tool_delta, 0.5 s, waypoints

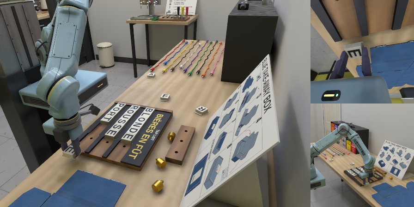R -246 424 494, 0 100 0, 93 0 -36, 35. Base. Camera 473, -2 49 87, 100 4 0

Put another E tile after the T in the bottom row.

R606499514499500502465
